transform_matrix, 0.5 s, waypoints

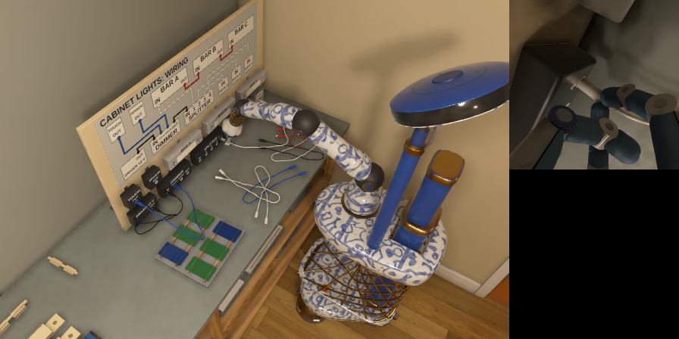R 718 40 53, 40 1 -91, -91 0 -40, 21, tips 0 28 100, 9 11 144, -8 11 144. Base. Camera -131 1059 1360, 37 -54 -76, -83 -56 0
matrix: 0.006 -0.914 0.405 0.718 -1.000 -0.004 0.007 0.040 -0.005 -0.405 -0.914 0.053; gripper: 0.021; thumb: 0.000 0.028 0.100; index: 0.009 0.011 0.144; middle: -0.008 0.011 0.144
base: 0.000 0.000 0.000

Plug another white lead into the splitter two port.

matrix: 0.006 -0.910 0.414 0.723 -1.000 -0.003 0.006 0.040 -0.004 -0.414 -0.910 0.052; gripper: 0.027; thumb: 0.000 0.028 0.101; index: 0.013 0.010 0.145; middle: -0.014 0.010 0.145
